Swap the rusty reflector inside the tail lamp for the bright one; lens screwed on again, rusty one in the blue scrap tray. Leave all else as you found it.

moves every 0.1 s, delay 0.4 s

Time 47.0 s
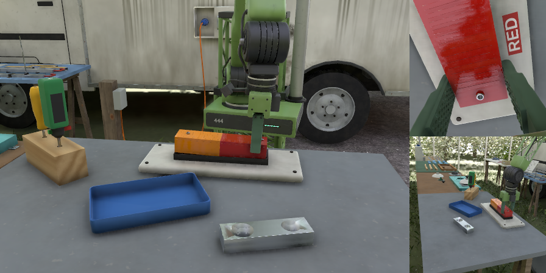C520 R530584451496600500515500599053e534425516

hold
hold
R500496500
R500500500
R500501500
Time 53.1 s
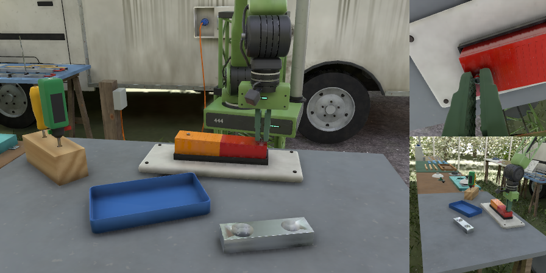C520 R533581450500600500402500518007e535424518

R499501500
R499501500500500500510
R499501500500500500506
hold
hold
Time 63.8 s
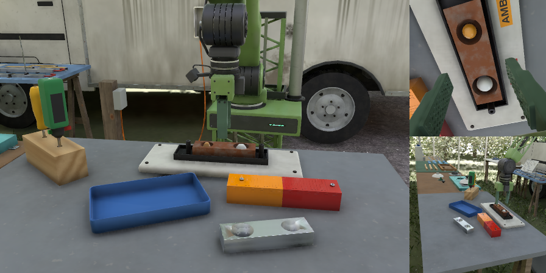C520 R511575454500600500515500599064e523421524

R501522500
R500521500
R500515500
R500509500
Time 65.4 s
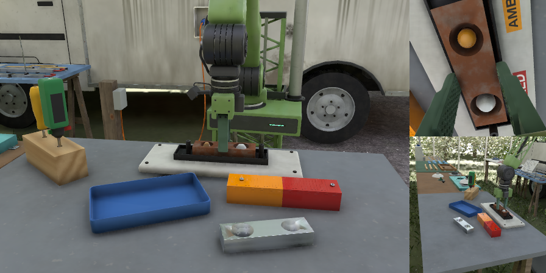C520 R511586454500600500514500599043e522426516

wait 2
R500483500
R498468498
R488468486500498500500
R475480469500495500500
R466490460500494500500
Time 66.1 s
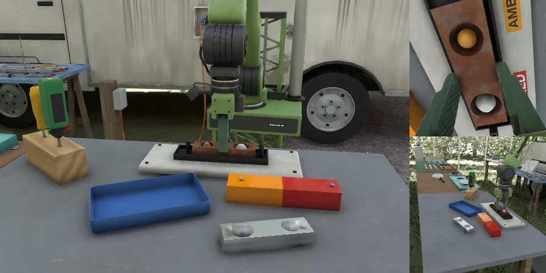C520 R511586454500600500514500599043e522426516

R464493459500494500500
R464498457500494501500
R464501457499493501500
R465503457499493500500
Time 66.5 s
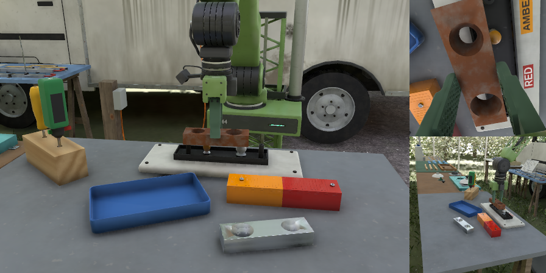C520 R504574445500600500510500600043e521423521

R465506458499494500500
R466512458500494500500
R467515462499494501500
R473517468499495501500
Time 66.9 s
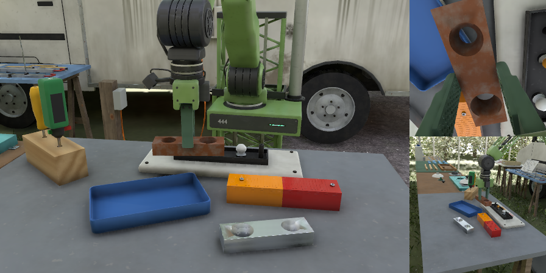C520 R489573427500600500500500600043e513430511

R481514478500496500500
R490507489
R497503496
hold
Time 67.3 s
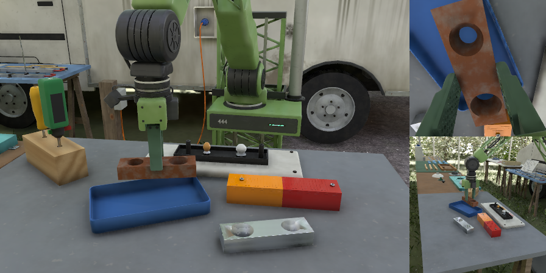C520 R475578410500600500491500600043e504442498

hold
hold
hold
R500509500499500500500
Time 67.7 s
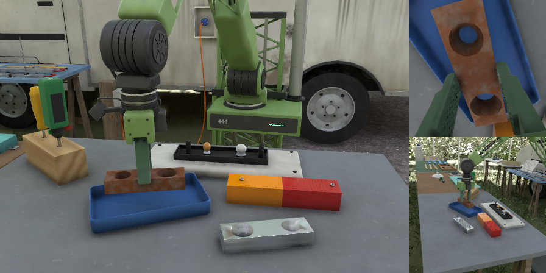C520 R472580406500600500489500599043e500448493

R501519501
R501523501
R501521500
R500515500
R500508500
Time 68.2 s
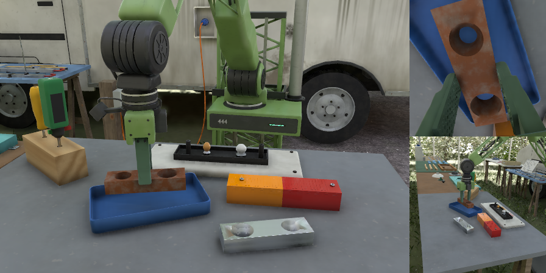C520 R472581406500600500489500599043e500448492

hold
R500501500
hold
hold
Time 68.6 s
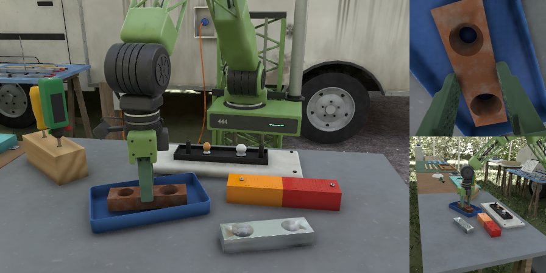C520 R472591406500600500489500599043e499452489

R500501500500500500522
hold
hold
hold
hold
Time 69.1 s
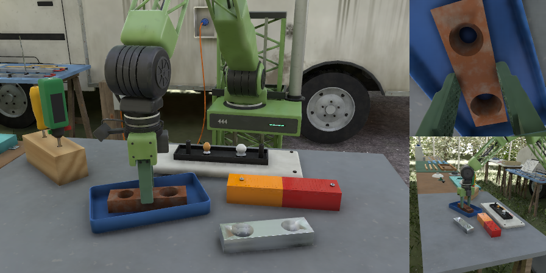C520 R472591406500600500489500599043e499452489

hold
hold
hold
R500488500
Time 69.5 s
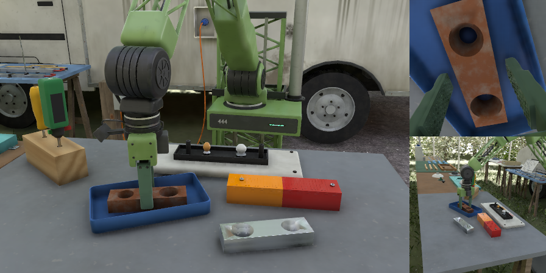C520 R472591406500600500489500599065e499452489

R503478498
R517476491
R533484483
R543490478
R545494476500499500500
R546498475
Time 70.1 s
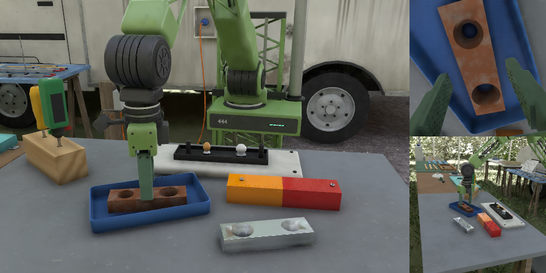C520 R472587406500600500489500599065e500450490

R547500475500499500500
R547500476
R546501476
R545501476500499500500
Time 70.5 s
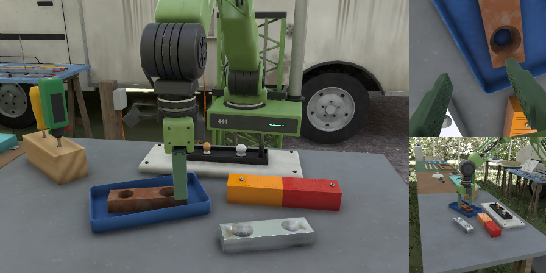C520 R491581396500600500488500599065e510450488

R544500476
R537500480
R527501486
R514501493
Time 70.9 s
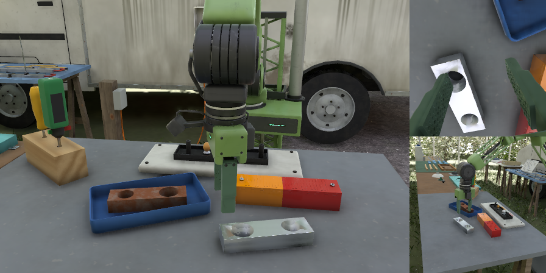C520 R511582386500600500487500599065e521453482

hold
R500499500
hold
hold
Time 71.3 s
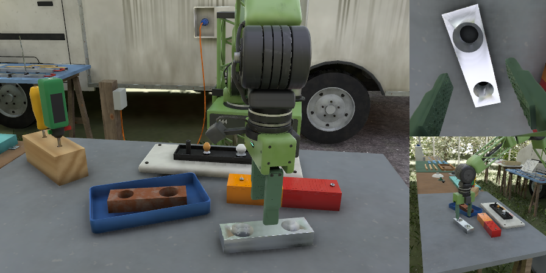C520 R525582379499600500487500599065e530458477

hold
R500508500
R500517500500499500500
R500523500
R500522500
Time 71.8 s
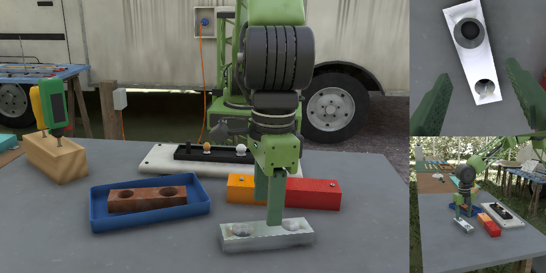C520 R525582378500600500487500599065e531458477

R500516500
R500510500
hold
hold
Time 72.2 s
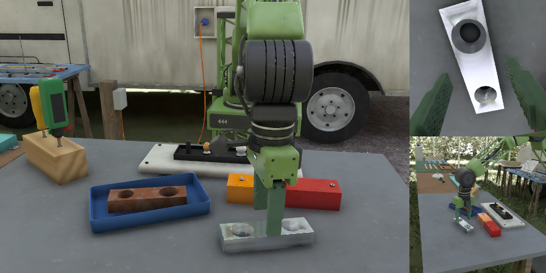C520 R525587378500600500486500599065e531461475

R500500500500500500460
R500500500500500500460
R500500500500500500460
R500500500500500500460
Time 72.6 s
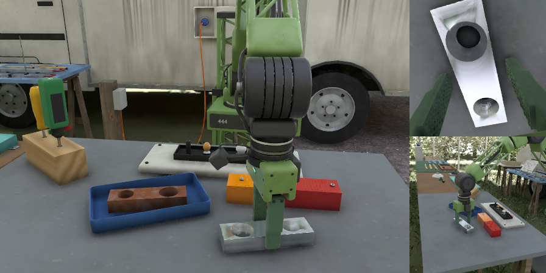C520 R525592378500600500486500599065e531463473

R500500500500500500460
R500500500500500500490
R500499500499500500490
R500500500499500500490
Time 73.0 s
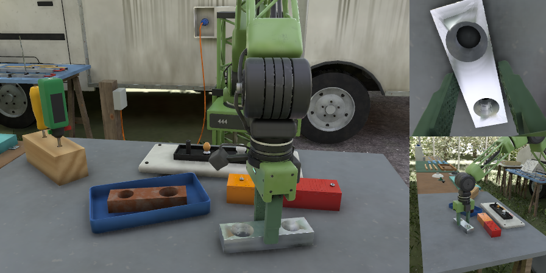C520 R525592378500600500486500599047e531463473

hold
hold
hold
hold
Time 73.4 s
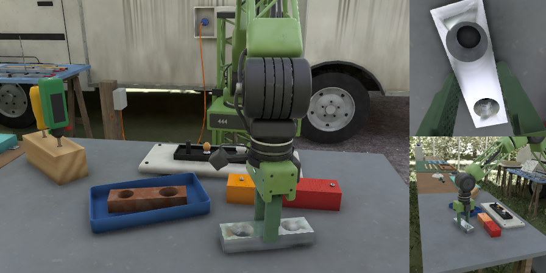C520 R525592378500600500486500599043e531463473

R500494500
R500488500500499500500
R499483503500493500500
R498483506501486500500
R498482509501482500500
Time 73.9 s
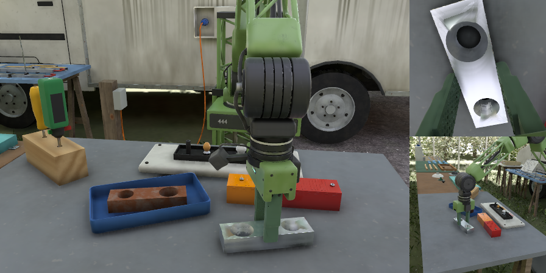C520 R525592378500600499486501599043e531462473

R499482510500480499500
R498483511500480499500
R498485511500481500500
R498487512500481500500
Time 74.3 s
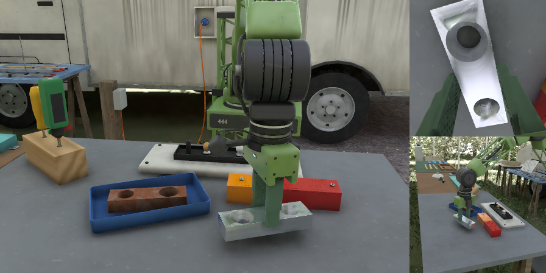C520 R525585380500600500472500596043e531459476

R498487513500480500500
R497491515500480500500
R497493515501481500500
R497492517500481500500
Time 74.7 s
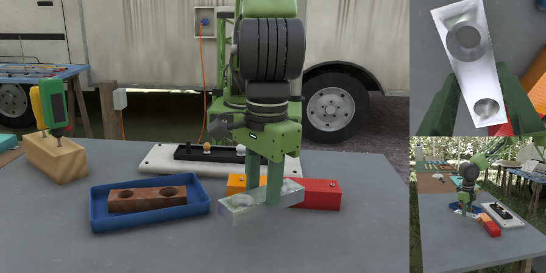C520 R524579385500600500446501584043e530453481

R497495517500481500500
R497496519500480500500
R497498520501480500500
R496500520501481500500
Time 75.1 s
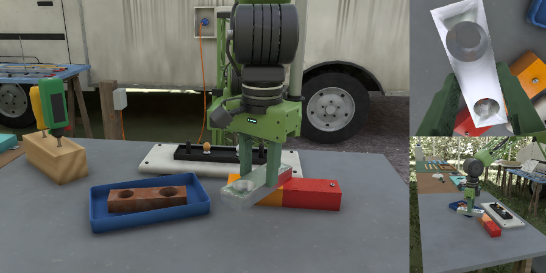C520 R523574391501600500424501565043e530448487

R496499520500481500500
R496500521500481500500
R497500521500481500500
R496500520500481500500
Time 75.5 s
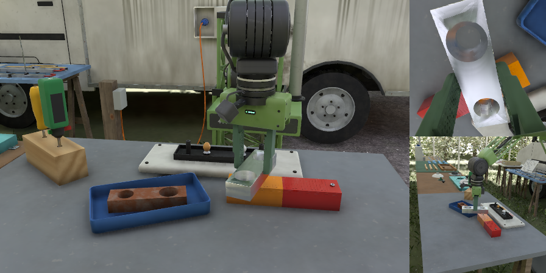C520 R521573399501600500408501540043e529443492

R496499521500480500500
R496500521500480500500
R497500521500481500500
R496499520500481500500
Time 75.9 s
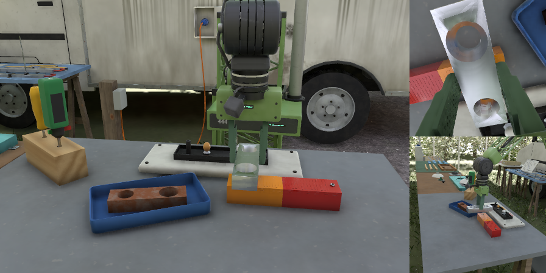C520 R520573408501600500401501513043e528439497

R496500521501481500500
R497500520501480500500
R497499521500480500500
R496499521500481500500
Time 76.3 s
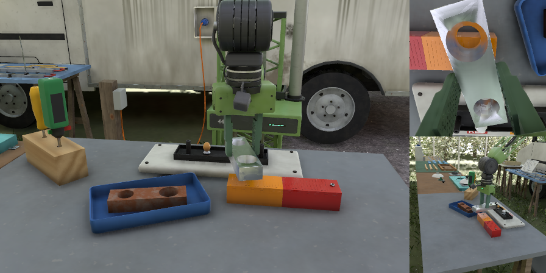C520 R518573417501600500401501484043e527434503

R496500521500481500500
R496500520500481500500
R496499521500481500500
R496500520500480500500
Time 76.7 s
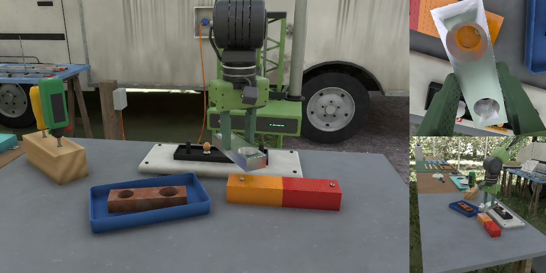C520 R517573426501600500410501456043e526431508

R497500521500480500500
R497500521500481500500
R497500521501481500500
R496500520501481500500
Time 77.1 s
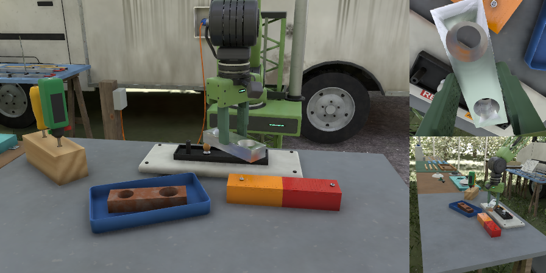C520 R515573434501600500427501432043e525427513

R496500520500480500500
R496500520500480500500
R496501519500481500500
R497502516500483500500
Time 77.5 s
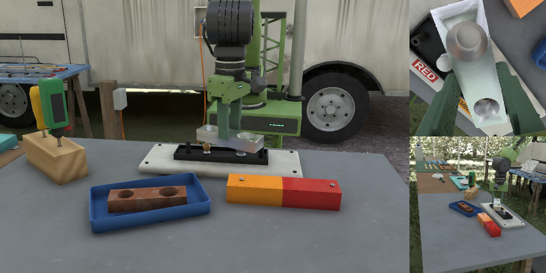C520 R513573443501600501449501414043e525424518

R498502513500486500500
R499501507
R500500502500498500500
hold
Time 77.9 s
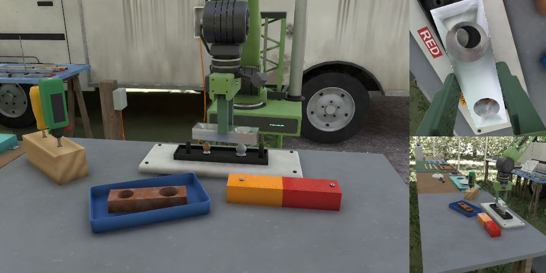C520 R512574450501600500473501404043e524421523

hold
R500504500
R500509500499500501500
R499519499
R500525500
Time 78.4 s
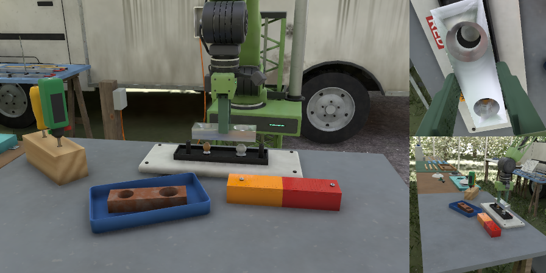C520 R511574454501600500485500401043e524421525

R500523499
R500514500
R500508501
R500506500
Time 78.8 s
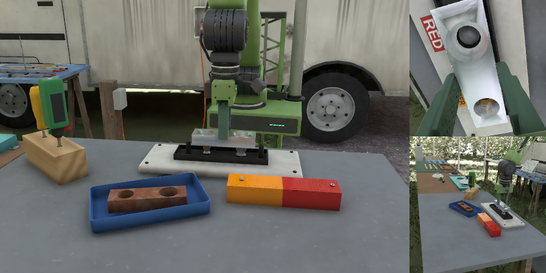C520 R511580454500600499485499401043e523422522

R500503500
hold
hold
R500501500500499500522
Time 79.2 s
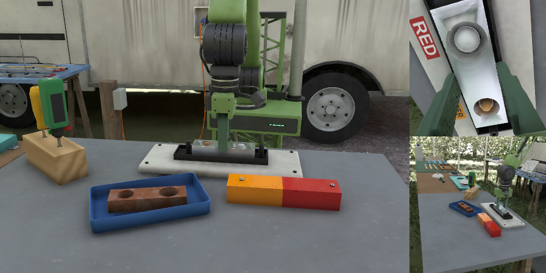C520 R511586454500600499485499401043e522425517

hold
R500501500500500500500
hold
hold
hold
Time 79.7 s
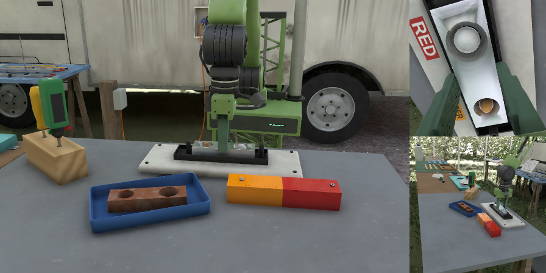C520 R511586454500600500485500401043e522426516

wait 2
R500490500500500500510
R502480498
R509472487
R517471473
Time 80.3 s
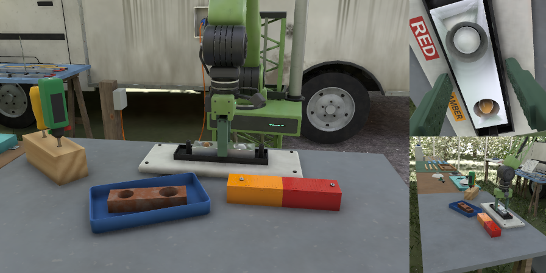C520 R511586454500600500486500401065e522426516

R524479462
R528490456
R530500451
R530503452
